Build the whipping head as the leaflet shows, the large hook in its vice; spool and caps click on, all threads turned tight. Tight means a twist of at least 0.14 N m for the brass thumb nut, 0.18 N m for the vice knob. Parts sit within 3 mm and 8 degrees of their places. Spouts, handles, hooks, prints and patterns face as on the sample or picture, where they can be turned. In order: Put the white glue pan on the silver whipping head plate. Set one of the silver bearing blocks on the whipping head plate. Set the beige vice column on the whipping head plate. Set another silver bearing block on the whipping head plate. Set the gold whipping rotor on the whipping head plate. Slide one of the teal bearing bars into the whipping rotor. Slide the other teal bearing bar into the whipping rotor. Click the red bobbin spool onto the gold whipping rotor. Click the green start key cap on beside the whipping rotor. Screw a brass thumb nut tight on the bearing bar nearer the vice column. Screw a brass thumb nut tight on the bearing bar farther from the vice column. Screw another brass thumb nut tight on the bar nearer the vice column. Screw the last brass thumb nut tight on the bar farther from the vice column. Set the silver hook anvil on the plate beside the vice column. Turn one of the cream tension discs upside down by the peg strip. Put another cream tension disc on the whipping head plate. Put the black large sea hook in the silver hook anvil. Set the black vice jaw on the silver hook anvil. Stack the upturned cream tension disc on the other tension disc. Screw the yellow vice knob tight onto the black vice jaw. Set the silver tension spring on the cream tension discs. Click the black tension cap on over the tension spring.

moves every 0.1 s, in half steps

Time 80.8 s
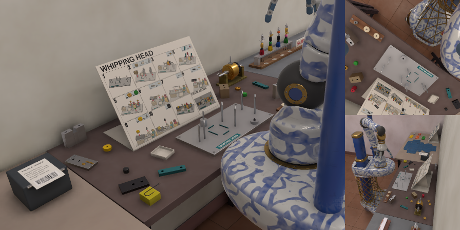C527 R580559504500600500437500423142t500418647i571541647m429541647e589500423

hold
B499504496
B498512487
B496523476
B494529469
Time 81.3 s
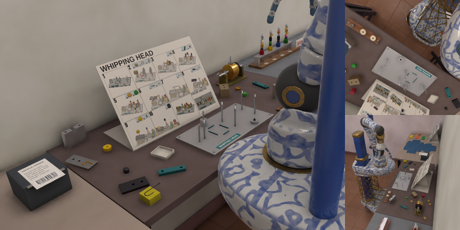C527 R581560499500600500433500426142t500418647i571541647m429541647e586500419

B494529469
B496522477
B498512488
hold
hold
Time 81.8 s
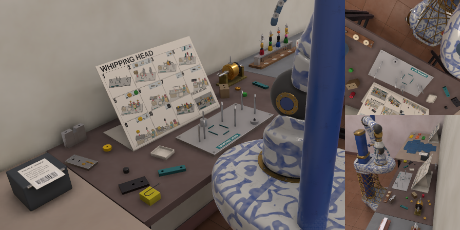C527 R582560491500600500429500429142t500418647i571541647m429541647e581500409

hold
hold
hold
hold
R484506498t500505500i496498500m504498500
R464514494500498500500t500510500i491495500m509495500
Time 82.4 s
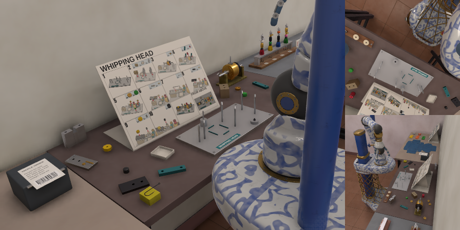C527 R581560491500600500429500429142t500419647i570540647m430540647e581500409

R444528493t500511500i490494500m510494500
R430542491500496500500t500510500i491495500m509495500
R418554490500496500500t500507500i491495500m509495500
R412560488500496500500t500505500i491495500m509495500
R410562487499496502500t500505500i491495500m509495500
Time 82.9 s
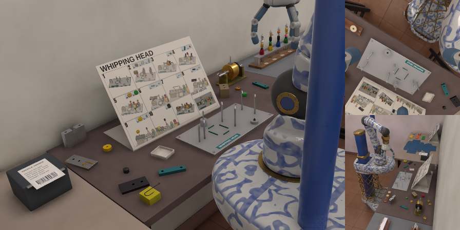C527 R562571488501600500431500427111t500435647i554531647m446531647e580500409

R410564487501494502500t500506500i491495500m509495500
R410562487t500507500i491495500m509495500
R410562487499496502500t500508500i497498500m503498500
R408564487499496502500t500508500i496498500m504498500
R410564487499494502500t500508500
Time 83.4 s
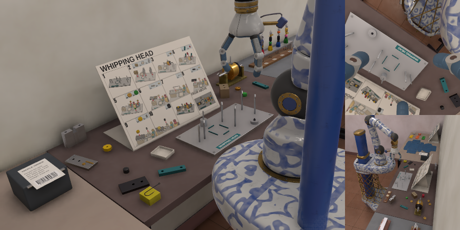C527 R541586485501600500434500425090t500444647i545526647m455526647e573498416

R408562487i488493498m512493498
R408562487501496502500t500498500i499499500m501499500
R410564487501496502500t500501500
R410564487501496502500
R408562489499496502500i502501500m498501500
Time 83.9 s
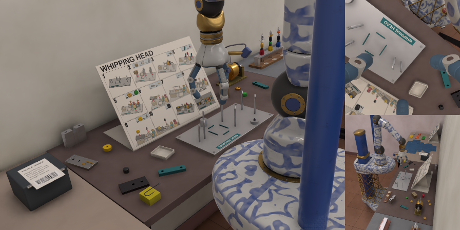C527 R516605481501600500437500422081t500450647i542524647m458524647e555496427

R408562489499494502500
R408562487
R408564487501496502500
R408562487501496502500
R410562489501494502500
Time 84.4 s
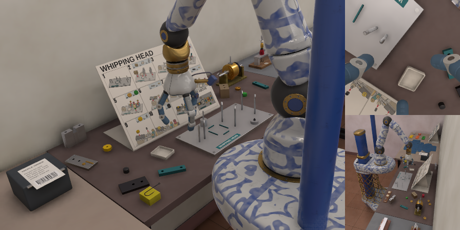C527 R492621477501600500440501420082t500451647i542524647m458524647e532501435

R420558490
R430554491499496502500
R450542494
R468532497
R484516498
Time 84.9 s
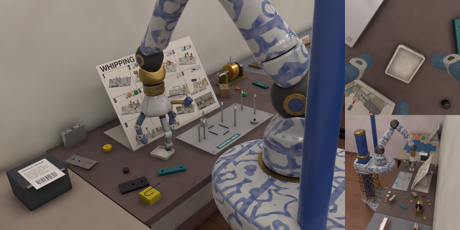C527 R477634475501600500442500418082t500451647i542524647m458524647e516509440

hold
R499498502501498502500
hold
hold
R502510499
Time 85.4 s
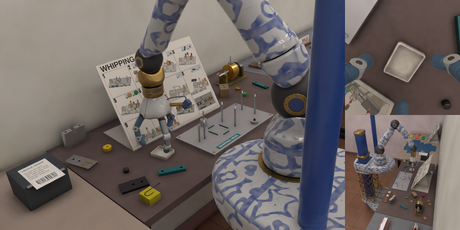C527 R476635475500600500443500418082t500451647i542524647m458524647e515510440

R505520497500496500500
R507526498
R505524497500494500500
R503514497
hold
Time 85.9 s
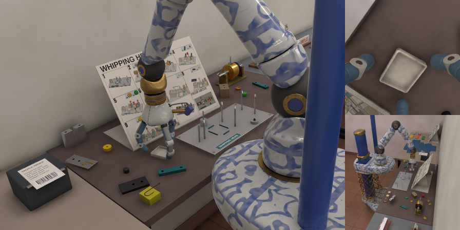C527 R477640474500600500446500416082t500451647i542524647m458524647e513511442

R502500501
hold
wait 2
R500500500
R500504500
R500508500
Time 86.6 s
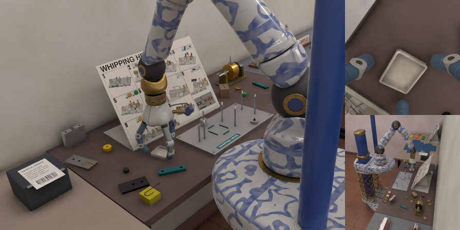C527 R477640474500600500446500416082t500451647i542524647m458524647e513512442

R500508500
R500508500
R500508500
R500508500
R500508500
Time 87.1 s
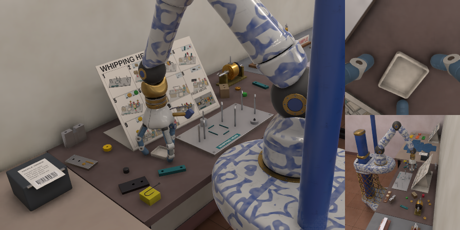C527 R477643474500600500446500416082t500451647i542524647m458524647e512513443

R500508500
R500500500
hold
hold
hold
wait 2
